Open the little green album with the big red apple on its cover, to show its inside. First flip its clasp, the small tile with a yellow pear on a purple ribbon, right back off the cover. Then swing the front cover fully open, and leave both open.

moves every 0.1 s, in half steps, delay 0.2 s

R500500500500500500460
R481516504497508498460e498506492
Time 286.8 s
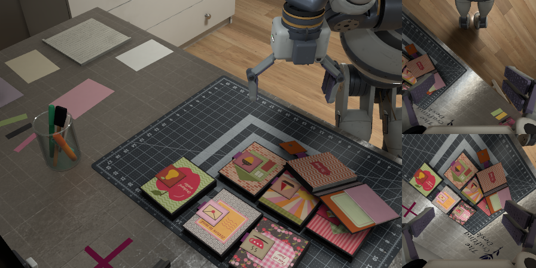C543 R539628408500600500600500504120e586573457 L633619443499600500600501504120e697580454

R450542511492520497460e494518477
R430562517488528497500e487528465
R424566518488530497500e481536459
R424564518487532499460e473542457
R423562517487530499468e465538466
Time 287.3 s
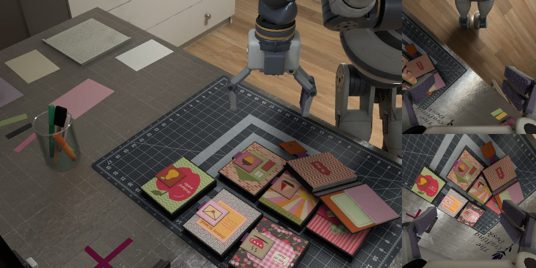C543 R528637411503600494599497489105e584577453 L633619443499600500600501504120e697580454

R421566518487530499500e451528480
R423564517487532499500e443520492
R424566518487532499500e438522496
R424564518487530499500e436524499
R423566517485530497500e431528503
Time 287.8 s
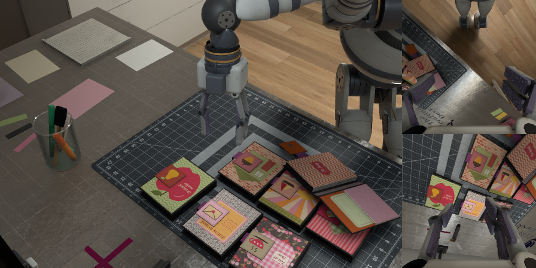C543 R508654415502598481592491463061e572585446 L633619443499600500600501504120e697580454

R423564517485532497500
R423564517487532499500
R424562518487532499500
R444548514489524498500
R472522506
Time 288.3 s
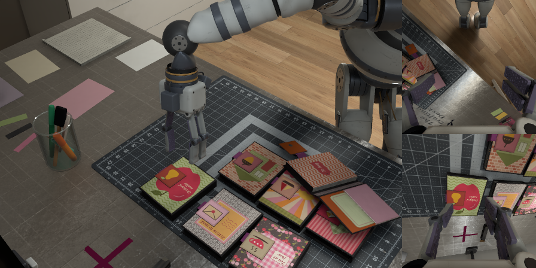C543 R488671420499595470578482440061e554593447 L633619443499600500600501504120e697580454

hold
hold
R497504493
R477528473
R461550453
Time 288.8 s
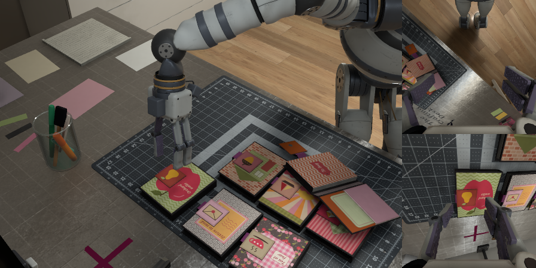C543 R482676421497594467573479435061e547597449 L633619443499600500600501504120e697580454

R461550458
R474536474
R489520488
R494510494499500502480
hold
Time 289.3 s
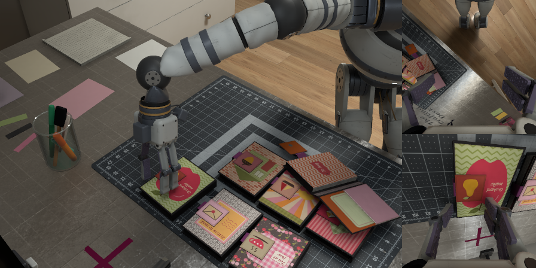C543 R475686413498595467573479435061e539609448 L633619443499600500600501504120e697580454

R497500501
hold
R498504503
hold
R498504503
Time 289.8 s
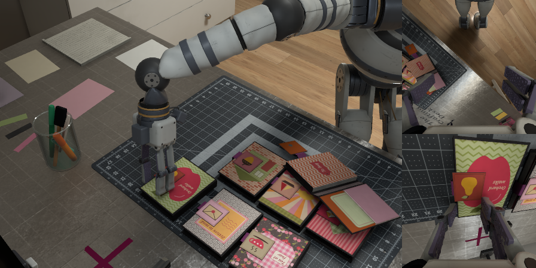C543 R474686413497594467573479435046e538611448 L633619443499600500600501504120e697580454

R493502507498498499495
R491502511495498497500
R487500513489500491500
R483500515487500487500
R484500514487500487500
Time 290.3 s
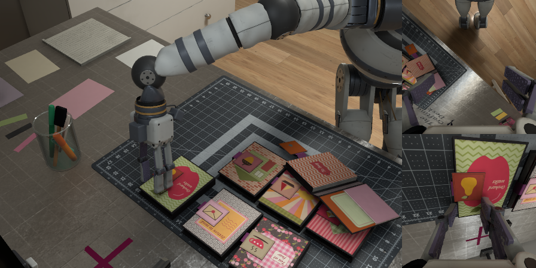C543 R473686414500593464573475436045e536611450 L633619443499600500600501504120e697580454

R488500511488500490500
hold
hold
hold
R499502502500500500507
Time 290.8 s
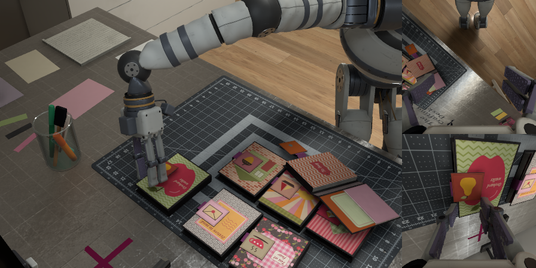C543 R471685416509589455570463439043e528614457 L633619443499600500600501504120e697580454

hold
hold
hold
R498500499502500504500
R500502500511500512500e526494471
R500504500520500520500
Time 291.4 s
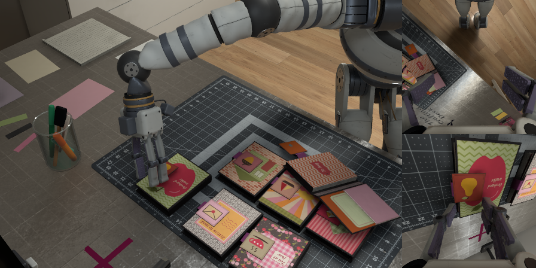C543 R470686417509589455570462439050e528614458 L633619443499600500600501504120e697580454

R498498503524500522500
R493492510520502520500
R489484514518504516500
R486476517516504515500
R481476521512502510500
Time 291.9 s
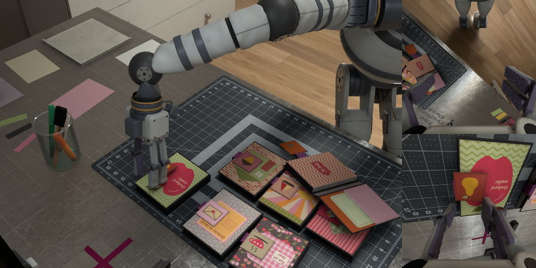C543 R470685417494595469574483434050e536611449 L633619443499600500600501504120e697580454

R474480529509502508500
R467488540505504503500
R463496545502504501500
R464502553497504498500
R472500551492504495478
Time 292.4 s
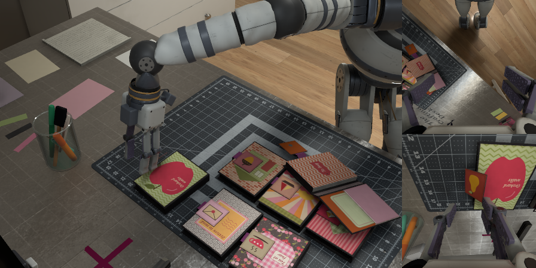C543 R464680424485597479572496431050e537610449 L633619443499600500600501504120e697580454

R500486548486502489500
R532470542479502481500e498456529
R555476536474502478500
R564494530475500476500e505462522
R567516515475500476500e500488507
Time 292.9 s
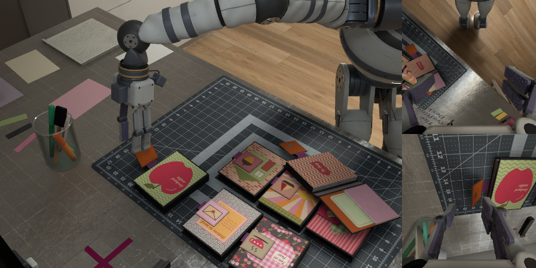C543 R461677437492595469570484430047e532605458 L633619443499600500600501504120e697580454

R565528499473500475500e498508496
R553538484473500475500e485520505
R533538478476500478500e475524517
R517524485485500486500
R507508493494500494500
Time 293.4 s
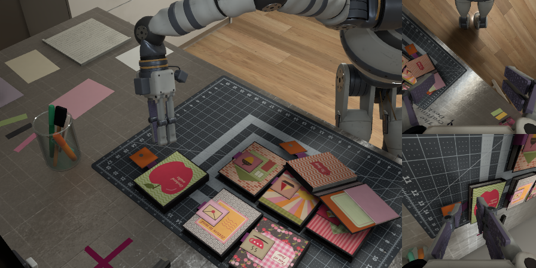C543 R477681440510584447563454438028e531602461 L633619443499600500600501504120e697580454

hold
hold
R509508494500502500500
R519516486
R519512486500502500500
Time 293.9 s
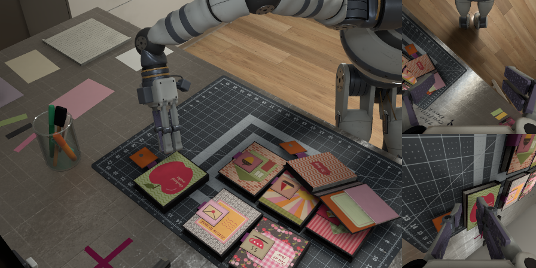C543 R480684438515580442559445441028e529604463 L633619443499600500600501504120e697580454

R511504490
R507494493
R505488496
R506478494e515496484
R508468491e522496476
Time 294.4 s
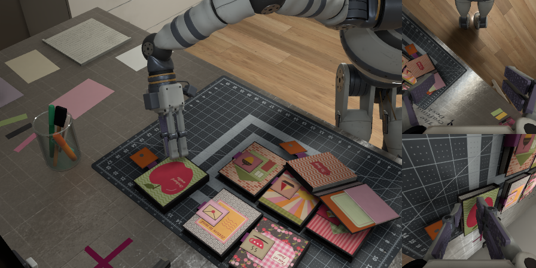C543 R483686435514580441559445440028e531603461 L633619443499600500600501504120e697580454

R514462485e527488477
R520458480500500500500
R528458471505500503500
R534458462509500508500
R540458457513500513500
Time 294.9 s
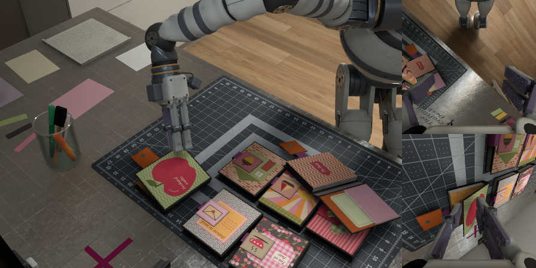C543 R486677432514580441559446440028e537599456 L633619443499600500600501504120e697580454

R543462456518498516500
R545470456523498520500
R548476452525500524500e610504447
R550486449526500526500
R550496449529498526500
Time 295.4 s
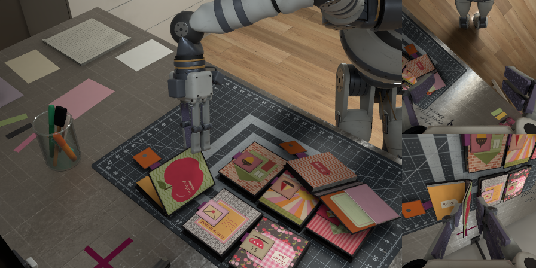C543 R497667421502588453565463433028e558592445 L633619443500600500600500504120e697580454

R548506452529498526500e595528471
R545516453527500525500e588540474
R543526456525500524500e578554475
R538532460524500522500e569562478
R532540466522500521500
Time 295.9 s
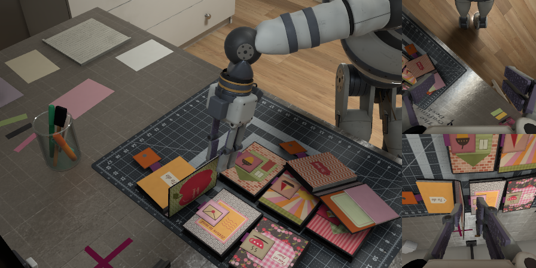C543 R509667408480595477570497428028e586599435 L633619443500600500600500504120e697580454

R527542472520500520500
R522544481517498518500
R518538483513498513500
R523524486507500507500
R529508488
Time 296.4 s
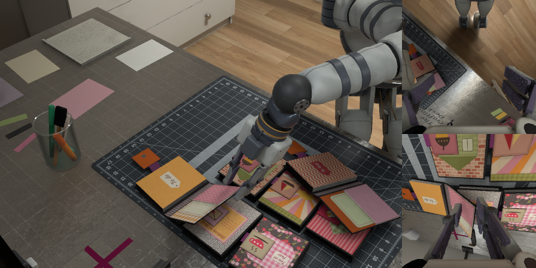C543 R517677400461592495568525431028e600615431 L633619443499600500600501504120e697580454

R520500494e512480508
R508500498e490454508
Re477440509
Re475442513 Le502498501
Re472448513
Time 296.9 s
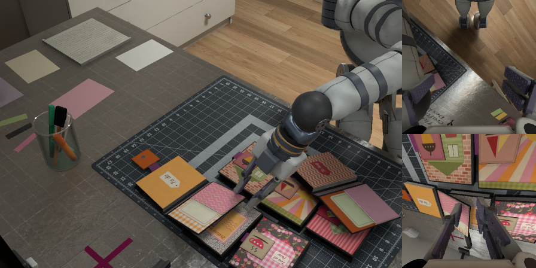C543 R522680398458591499567529431028e604614432 L633619443499600500600501504120e697580454

R510488507498500496540e477440521
R527460517489500491540e497422538
R541434532484500485540
R545420541481500481540
R540414545483500479540e512420570
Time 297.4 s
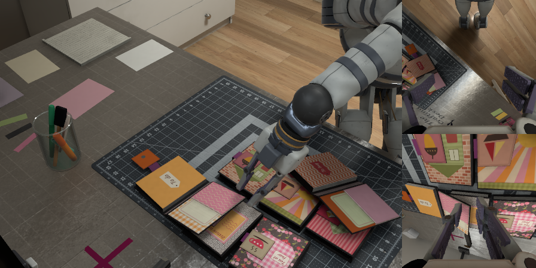C543 R525676399461592495568525431028e599597437 L633619443499600500600501504120e697580454

R533412545483500479540e508430572
R524430537486500481540e502448559
R510462521493500488540
R501490506498500496540
R498502499501502498540
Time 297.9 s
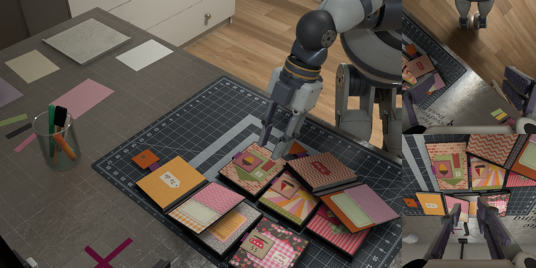C543 R535655410476595479570502429039e602577456 L633619443499600500600501504120e697580454

R500500500501502498540
R500500500500500500540
R500500500500500500531
hold
hold
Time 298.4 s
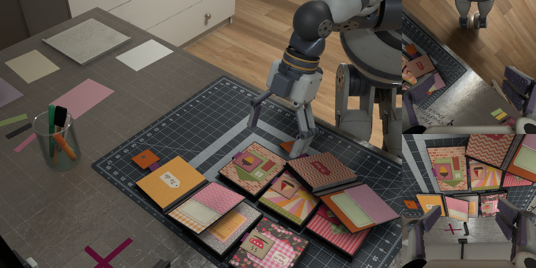C543 R535654410478595478570500428112e601576457 L633619443499600500600501504120e697580454

hold
hold
hold
hold
hold
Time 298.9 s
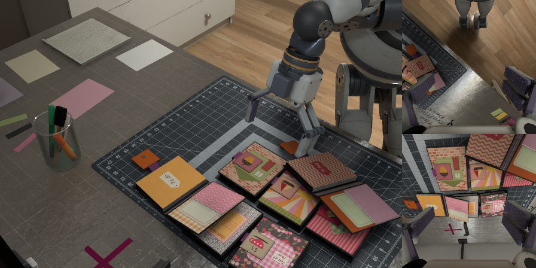C543 R535654410478595478570500428120e601576457 L633619443499600500600501504120e697580454

hold
hold
hold
hold
hold
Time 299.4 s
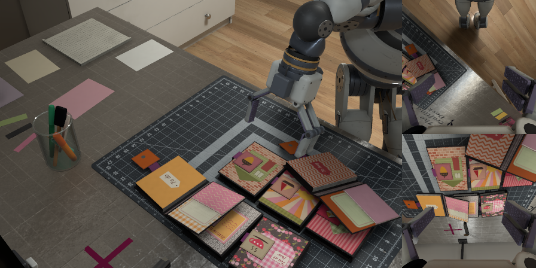C543 R535654410478595478570500428120e601576457 L633619443499600500600501504120e697580454

done
